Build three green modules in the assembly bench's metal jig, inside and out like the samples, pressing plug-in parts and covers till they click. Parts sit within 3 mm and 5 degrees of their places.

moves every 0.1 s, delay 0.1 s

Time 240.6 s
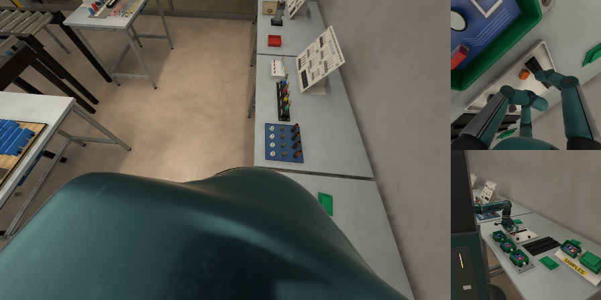C564 R586703215546588515583452527039t500528614i523514653m476514653e515643240

R500510498498500506500t500501497
R500508498t500501496
R500505497t500501496
R501502494500500499500t500500497
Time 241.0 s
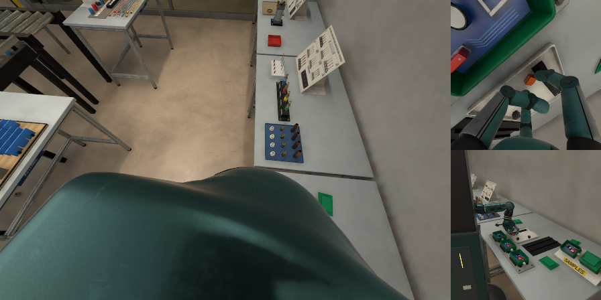C564 R586708214539591513587459528040t500529611i523514653m476514653e519643238

R502502492500500498500t500500499
R503502491500500498500t500499500
R503502492500500498500t500500499
R502502493500500498500
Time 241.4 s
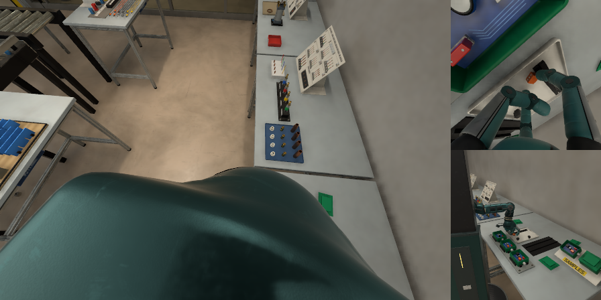C564 R587708211541590513586457528041t500530608i525515653m476514653e520643237

R501502494500500498500
R500501498i499499500
R499501502
R499501502500500500500
